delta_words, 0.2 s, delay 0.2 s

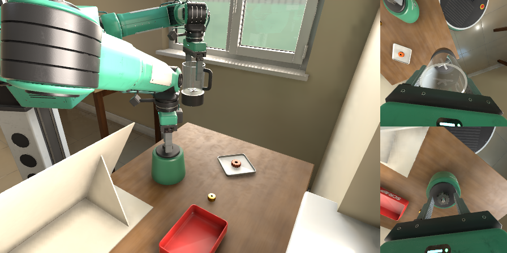R -61 404 616, 0 100 -1, -18 1 98, 52. L 19 256 882, 0 100 0, -39 0 92, 87. Base. Camera 1329, 1 49 87, 100 -3 0

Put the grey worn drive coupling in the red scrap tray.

R down 1 cw 1 close 31 L up 1 close 17 B500500500
